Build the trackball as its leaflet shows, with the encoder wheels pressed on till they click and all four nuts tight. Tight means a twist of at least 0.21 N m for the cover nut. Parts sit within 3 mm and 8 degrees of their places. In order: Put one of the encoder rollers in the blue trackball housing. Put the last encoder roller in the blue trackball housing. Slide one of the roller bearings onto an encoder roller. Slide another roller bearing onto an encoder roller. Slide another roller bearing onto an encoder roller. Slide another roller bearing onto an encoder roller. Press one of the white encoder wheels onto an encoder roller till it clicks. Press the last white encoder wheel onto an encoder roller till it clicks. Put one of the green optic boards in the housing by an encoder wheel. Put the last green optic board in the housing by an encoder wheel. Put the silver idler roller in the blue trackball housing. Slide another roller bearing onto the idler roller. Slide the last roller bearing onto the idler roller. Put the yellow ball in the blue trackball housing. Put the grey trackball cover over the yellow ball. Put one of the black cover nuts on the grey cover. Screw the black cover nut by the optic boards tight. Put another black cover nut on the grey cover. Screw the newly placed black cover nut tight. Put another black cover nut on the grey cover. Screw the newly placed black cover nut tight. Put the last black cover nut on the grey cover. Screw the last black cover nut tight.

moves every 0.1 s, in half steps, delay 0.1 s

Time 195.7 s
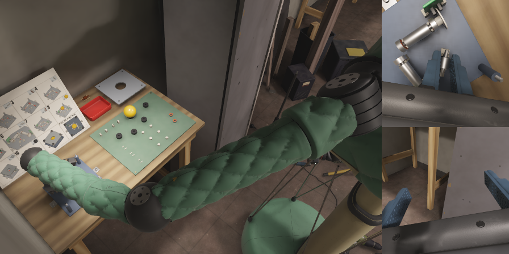C551 R635821474402514517511466593110e780731437 L398770390531595503508500400015e484673330

L506496500500500496500
L504496500501500486500
L502498502503500480500
L502500502501500478500
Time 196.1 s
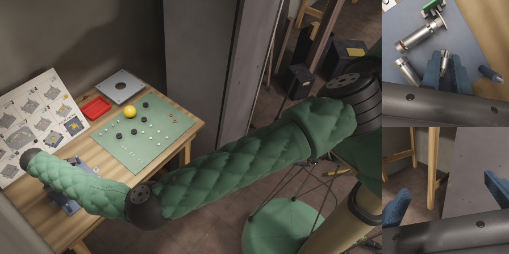C551 R635821474402514517511466593110e780731437 L398770390535594503508500400015e483674332

L500502500501500478500
L500502500501500480500
L500502500501500484500
hold
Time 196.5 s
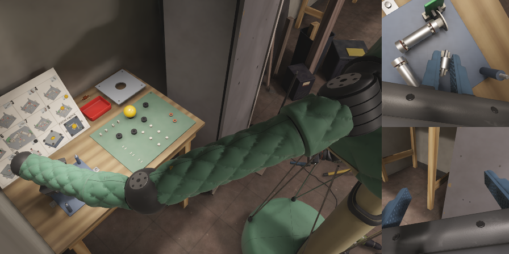C551 R635821474402514517511466593110e780731437 L398771390552585504508500400015e480680348

hold
L502502498
hold
L502502500500500502510
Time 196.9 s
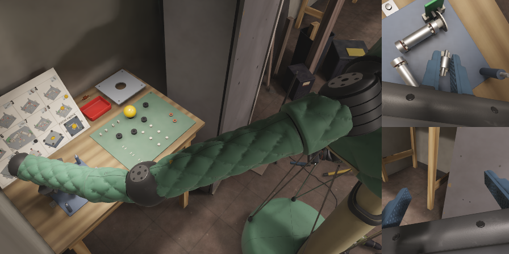C551 R635821474402514517511466593110e780731436 L398771390554584504508500400015e480680349

L500500500500500502507
hold
L502498500
hold
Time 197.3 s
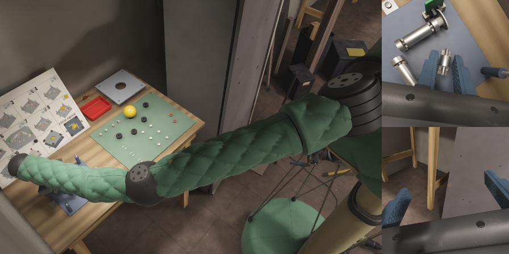C551 R635821474402515517511466593110e780731436 L397772390553584505508501400022e480680349

hold
L506494500
hold
hold
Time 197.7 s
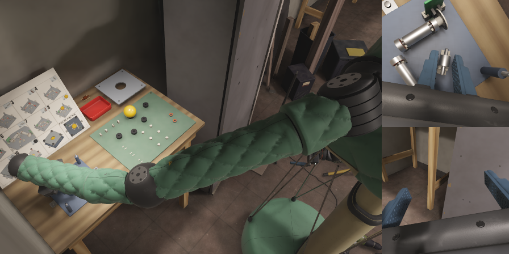C551 R635821474402514517511466593110e780731436 L397772390553585505508501400022e480680348

hold
L502478500
L500464500
L500470498
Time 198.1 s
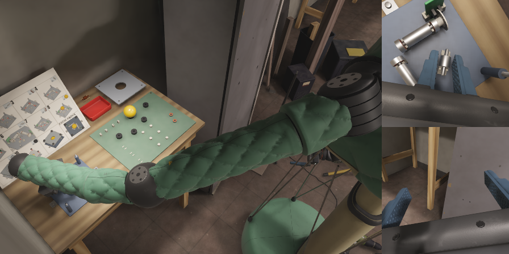C551 R635821474402514517511466593110e780731437 L397769390553585504508500400022e480679347

L502486498
hold
L502496502500500500478
hold
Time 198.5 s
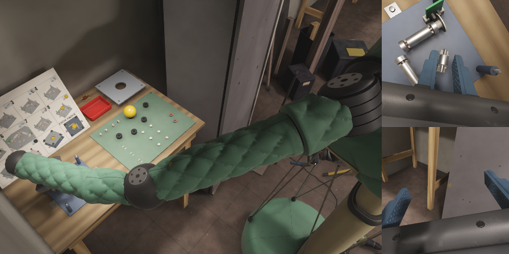C551 R635821474402514517511466593110e780731437 L397767390553585505508501400022e480678347

hold
L504494498
hold
L504498500
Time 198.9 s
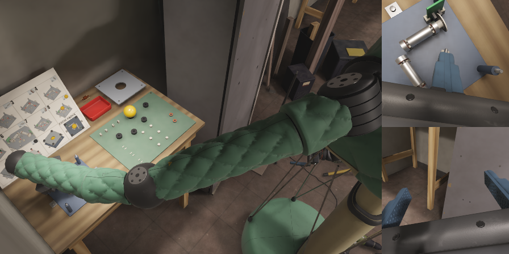C551 R635821474402514517511466593110e780731436 L397767390553585504508500400000e480678347

L502502500
L502504500
L504504500
L504506502
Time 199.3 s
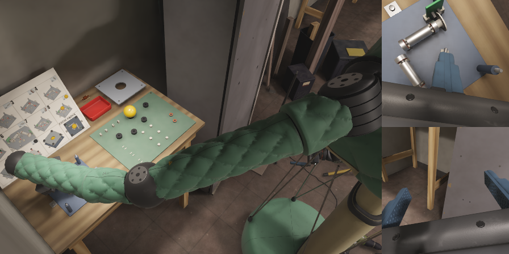C551 R635821474402514517511466593110e780731437 L396768390553585505508501400000e480679348

L504508502
hold
L502508500
hold
